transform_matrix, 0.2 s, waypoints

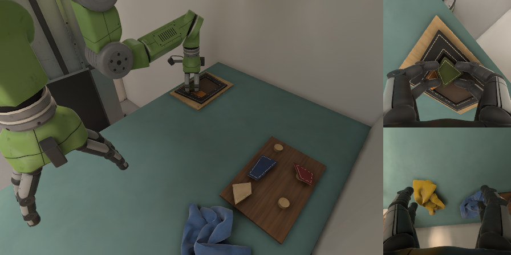R 370 -117 225, 0 0 -100, 0 100 0, 126, tips 18 -74 147, 18 74 147, -18 74 147, -18 -74 147. L 75 401 20, 3 1 -100, -74 67 -2, 27, tips 19 21 130, 18 -22 131, -18 -19 131, -18 22 132. Base. Camera 639 -101 546, -53 47 -71, 66 75 0
right matrix: -1.000 0.000 -0.001 0.370 0.000 1.000 0.000 -0.117 0.001 0.000 -1.000 0.225; gripper: 0.126; thumb: 0.018 -0.074 0.147; index: 0.018 0.074 0.147; middle: -0.018 0.074 0.147; ring: -0.018 -0.074 0.147
left matrix: -0.673 -0.739 0.032 0.075 -0.739 0.673 0.006 0.401 -0.026 -0.019 -0.999 0.020; gripper: 0.027; thumb: 0.019 0.021 0.130; index: 0.018 -0.022 0.131; middle: -0.018 -0.019 0.131; ring: -0.018 0.022 0.132
base: 0.000 0.000 0.000

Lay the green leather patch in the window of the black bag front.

right matrix: -1.000 0.000 -0.001 0.370 0.000 1.000 -0.001 -0.118 0.001 -0.001 -1.000 0.225
left matrix: -0.676 -0.736 0.029 0.075 -0.736 0.676 0.010 0.402 -0.027 -0.014 -1.000 0.017; gripper: 0.012; thumb: 0.019 0.018 0.129; index: 0.018 -0.013 0.127; middle: -0.018 -0.013 0.127; ring: -0.018 0.013 0.127
